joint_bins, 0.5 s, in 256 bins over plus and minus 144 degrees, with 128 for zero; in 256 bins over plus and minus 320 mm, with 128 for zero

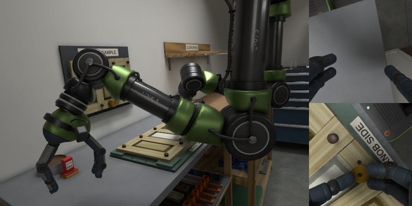R joints -52 -6 119 -42 -106 -107, 343 -2 36, 0 -1 -100, -82 58 0, 15, tips 0 -16 129, 12 16 131, -12 16 131. L joints 28 -4 127 -25 -90 -147, 390 440 92, 0 0 -100, 36 93 0, 74, tips 0 46 146, 12 -45 147, -12 -45 146. Torso joints 657. Base. Camera 3 678 320, 56 -81 -19, -83 -55 -9

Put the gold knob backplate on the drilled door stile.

128 127 128 128 129 129 0 128 128 128 128 128 128 128 128 128 128 128 128 128 128 128 150 128 128 128 128 128 128 128 128 128 128 128 128 128
